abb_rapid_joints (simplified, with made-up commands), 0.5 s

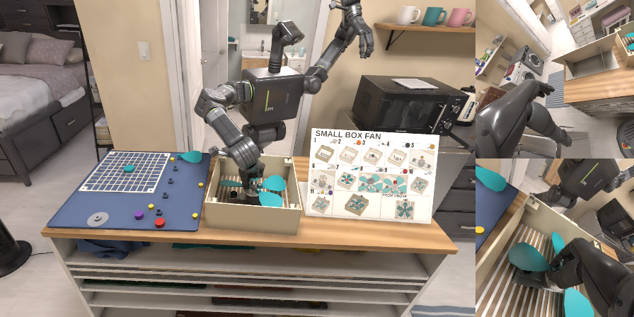R joints 109 40 -121 48 140 -109 -133, 501 -357 74, 0 1 -100, -76 65 0, 1, tips 15 35 124, 16 56 125, 7 45 63, -10 43 56, -22 42 51. L joints 17 136 47 104 133 -92 43, 262 239 442, 0 0 -100, -100 0 0, 96, tips 15 12 123, 21 -106 124, 4 -106 125, -13 -107 122, -28 -104 102. Torso joints 271. Base. Camera 1128 -680 640, -76 35 -55, 40 92 3
T_ROB_R: MoveAbsJ [108.9,40.1,-121.1,48.4,139.8,-108.7,-133.1], v10, fine, tool0;
T_ROB_R: g_MoveTo 1.2;
T_ROB_R: Set_thumb [15.3,34.5,124.1];
T_ROB_R: Set_index [16.0,56.5,125.3];
T_ROB_R: Set_middle [6.7,44.8,62.5];
T_ROB_R: Set_ring [-10.2,42.6,56.1];
T_ROB_R: Set_little [-22.0,42.1,50.9];
T_ROB_L: MoveAbsJ [17.5,135.7,47.1,104.4,133.4,-92.1,42.7], v10, fine, tool0;
T_ROB_L: g_MoveTo 96.0;
T_ROB_L: Set_thumb [15.0,12.0,123.1];
T_ROB_L: Set_index [21.1,-105.7,124.2];
T_ROB_L: Set_middle [4.0,-106.2,125.3];
T_ROB_L: Set_ring [-12.6,-106.9,121.5];
T_ROB_L: Set_little [-28.2,-104.4,102.2];
Set_torso [271.1];
Set_base [0.0,0.0,0.0];

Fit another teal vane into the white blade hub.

T_ROB_R: MoveAbsJ [109.8,43.6,-120.4,52.8,141.8,-103.8,-123.7], v40, fine, tool0;
T_ROB_R: g_MoveTo 0.0;
T_ROB_R: Set_thumb [17.5,50.7,118.9];
T_ROB_R: Set_index [18.9,40.2,118.7];
T_ROB_R: Set_middle [6.7,44.8,62.4];
T_ROB_R: Set_ring [-10.6,42.1,56.0];
T_ROB_R: Set_little [-21.6,42.1,50.7];
